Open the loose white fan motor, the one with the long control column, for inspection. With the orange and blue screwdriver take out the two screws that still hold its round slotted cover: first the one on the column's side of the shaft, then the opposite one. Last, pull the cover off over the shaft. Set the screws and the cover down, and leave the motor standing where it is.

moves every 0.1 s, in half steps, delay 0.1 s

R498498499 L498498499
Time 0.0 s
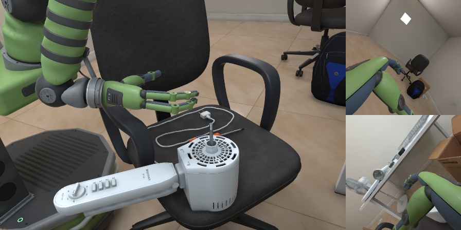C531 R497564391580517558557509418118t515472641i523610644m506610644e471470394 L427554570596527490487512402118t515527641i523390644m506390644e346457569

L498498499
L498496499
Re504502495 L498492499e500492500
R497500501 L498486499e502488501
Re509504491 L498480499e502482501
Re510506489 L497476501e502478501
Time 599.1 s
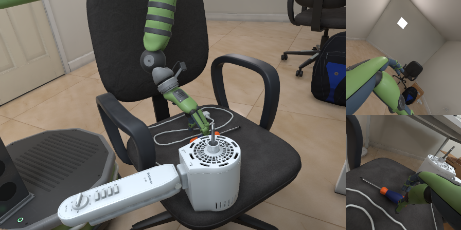C531 R506622434511599509559501419054t519526647i523595644m506596644e496480474 L428491570596527490487512402118t515527641i523390644m506390644e346395570

R507384472494528490500
R509410458492544485500
R511436450490554480500e502456510
R511458445491560478500e501480503
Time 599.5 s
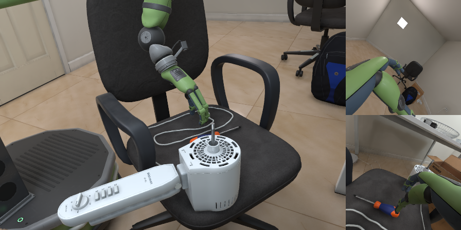C531 R508605429518598504546495411054t519526647i523595644m506596644e498464475 L428491570596527490487512402118t515527641i523390644m506390644e346395570

R511468445491562478500e500488504
R509474449490560480500e500494500
R509476455491552482500e500496500
R503482470495536488500
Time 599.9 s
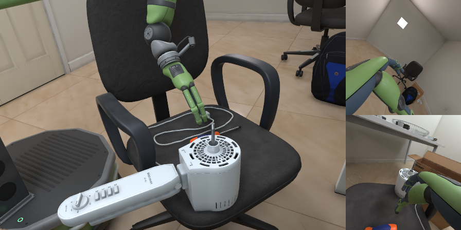C531 R510600420529595491513487402054t519526647i523595644m506596644e498462475 L428491570596527490487512402118t515527641i523390644m506390644e346395570

hold
R499494493499508497500
hold
hold
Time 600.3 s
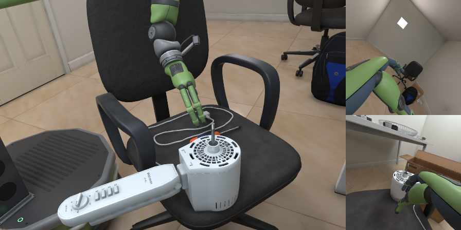C531 R511599417531594486501485401054t519526647i523595644m506596644e498461475 L428491570596527490487512402118t515527641i523390644m506390644e346395570

hold
Rt500499500i500501500m500498499
Rt499487501i498505500m499483496
Rt497468500i495510500m499453476
Rt497459498i493513500m500446458
Rt497460493i494510499m501460446
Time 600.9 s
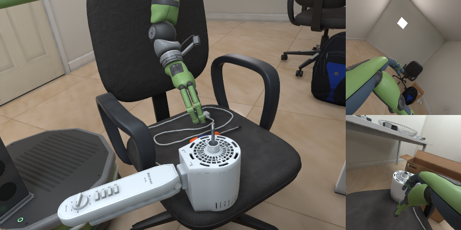C531 R511599417531594486500485401058t518514648i521600644m505573637e498461475 L428491570596527490487512402118t515527641i523390644m506390644e346395570

Rt499477494
Rt499486495
Ri500501500m500499494
Rm500500497
